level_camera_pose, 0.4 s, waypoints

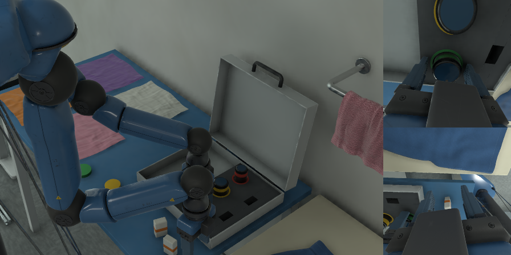R 15 1075 903, 0 100 1, -62 1 -79, 56. L 22 1143 1132, 0 100 0, 59 0 -81, 76. Base. Camera 1198, 0 61 79, 100 0 0
R504769476500600501438501421056 L505786533500600500559500419076 B500500500

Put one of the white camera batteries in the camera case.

R504769476500600501438501422056 L505784533
